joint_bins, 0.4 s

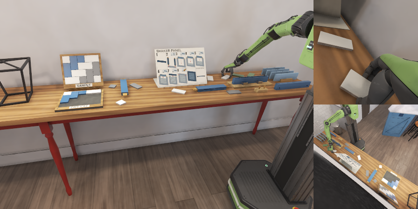R joints -54 73 64 -2 111, 189 -705 14, -1 -1 -100, 68 -74 0, 46, tips 15 17 124, 23 78 125, 6 78 125, -10 40 64. Torso joints 772. Base. Camera 870 840 628, -3 -86 -51, -100 3 2

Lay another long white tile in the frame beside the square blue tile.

107 152 126 148 154 81 128 131 127 128 125 127 128 125 128 128 128 124 128 128 128 128
